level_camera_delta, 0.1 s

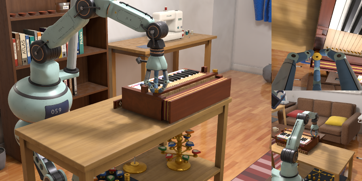R 86 464 1499, -1 100 1, 89 0 46, 20, tips 0 -17 146, 16 8 146, -16 10 146. Base. Camera 602, 0 30 95, 100 1 0

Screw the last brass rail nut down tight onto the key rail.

R501499499499560501486t500513493i480492489m516487490 B500500500
